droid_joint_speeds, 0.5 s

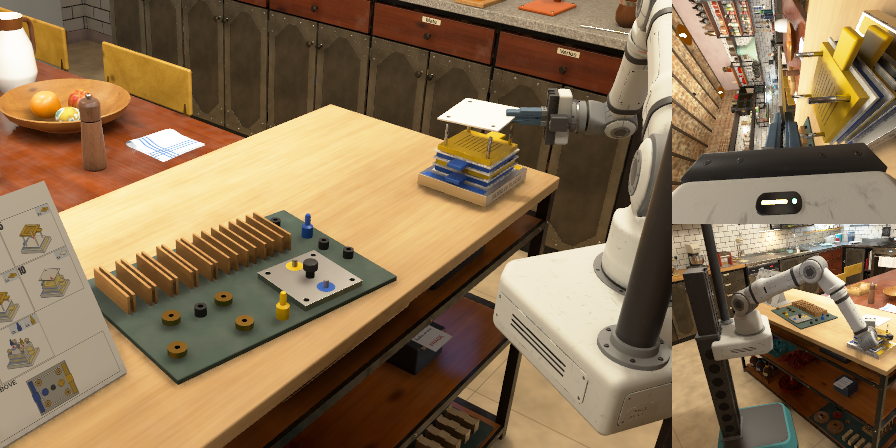R joints 35 61 86 -97 -89 121, 665 -150 172, 50 86 -8, -2 -8 -100, 3. Torso joints 550. Base. Camera -692 854 775, 80 -36 -48, -38 -92 5

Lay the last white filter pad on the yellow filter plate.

[0.00, 0.04, -0.04, -0.01, -0.01, 0.01, 1.00, 0.000, 0.000, 0.000, 0.000]
